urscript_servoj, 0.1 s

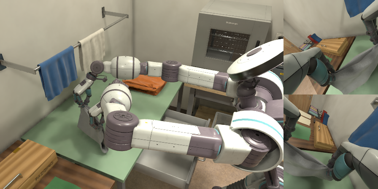R joints 108 12 -78 40 102 -58 -38, 995 19 1027, 4 6 -100, 51 86 7, 2, tips 22 38 154, 30 61 154, 8 60 154. L joints 125 28 -109 94 64 -98 122, 809 137 1024, 3 6 -100, -55 -84 -6, 1, tips 22 -39 154, 30 -60 154, 6 -61 154. Torso joints 468. Base. Camera 171 953 1938, 34 -75 -57, -91 -42 1
servoj([1.8880, 0.2073, -1.3555, 0.7002, 1.7738, -1.0171, -0.6682]) # right
rq_move(252) # right
set_thumb([0.022, 0.038, 0.154]) # right
set_index([0.030, 0.061, 0.154]) # right
set_middle([0.008, 0.060, 0.154]) # right
servoj([2.1808, 0.4902, -1.9014, 1.6433, 1.1191, -1.7044, 2.1345]) # left
rq_move(252) # left
set_thumb([0.022, -0.039, 0.154]) # left
set_index([0.030, -0.060, 0.154]) # left
set_middle([0.006, -0.061, 0.154]) # left
set_torso([0.468])
set_base([0.000, 0.000, 0.0000])

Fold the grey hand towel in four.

servoj([1.9128, 0.1319, -1.3368, 0.5751, 1.7888, -1.0372, -0.7206]) # right
rq_move(255) # right
set_thumb([0.025, 0.072, 0.141]) # right
set_index([0.028, 0.041, 0.145]) # right
set_middle([0.007, 0.051, 0.149]) # right
servoj([2.1999, 0.5071, -1.8990, 1.6272, 1.1157, -1.7058, 2.0925]) # left
rq_move(255) # left
set_thumb([0.024, -0.071, 0.141]) # left
set_index([0.028, -0.041, 0.145]) # left
set_middle([0.007, -0.051, 0.149]) # left
set_base([0.000, 0.000, -0.0001])
